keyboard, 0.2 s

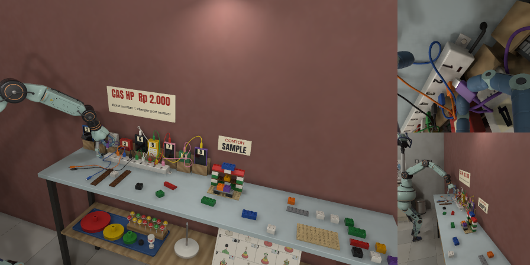R -499 748 1484, 24 92 31, 29 -37 88, 56, tips 0 -77 141, 14 6 130, -14 7 131. Base. Camera 829, 1 39 92, 100 -4 0

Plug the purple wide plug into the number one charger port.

> d8 f10 w7 x15
